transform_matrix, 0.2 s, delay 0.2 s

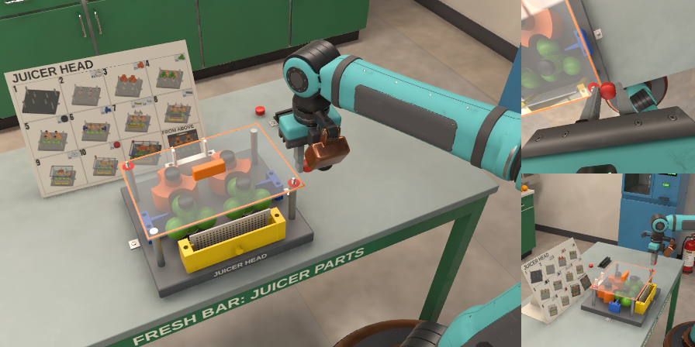R 407 126 178, 0 -1 -100, -12 -99 1, 26. Base. Camera -253 559 884, 66 -32 -68, -45 -89 -1
matrix: 0.993 -0.122 0.003 0.407 -0.122 -0.992 -0.010 0.126 0.005 0.010 -1.000 0.178; gripper: 0.026
base: 0.000 0.000 0.000

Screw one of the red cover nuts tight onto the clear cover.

matrix: 0.994 0.108 0.004 0.407 0.109 -0.994 -0.004 0.158 0.003 0.005 -1.000 0.174; gripper: 0.011
